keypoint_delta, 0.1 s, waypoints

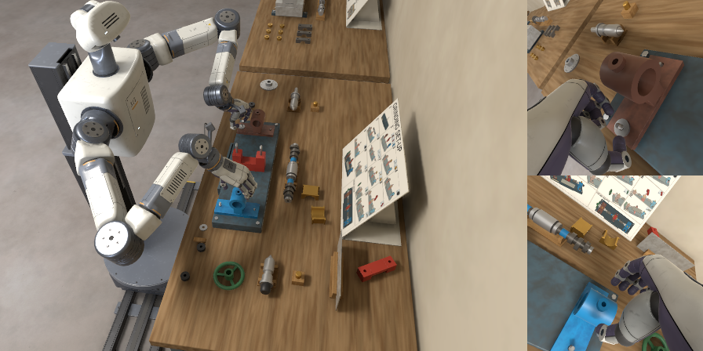R -83 991 860, 0 100 8, 99 1 -13, 59, tips 15 10 125, 21 84 125, 4 84 126, -12 84 121, -28 86 109. L -89 1087 1270, 0 100 0, -61 0 -79, 19, tips 17 -23 107, 17 -71 108, 6 -43 74, -10 -40 65, -21 -39 59. Base. Camera 1145, 0 74 68, 100 0 0

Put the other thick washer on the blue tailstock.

R500499502494501496503501496t501500500i501500500m500500500r500501500l500501500 L501465500497499497503499503t500500500i500500500m500500499r500500500l500500500 B500500500
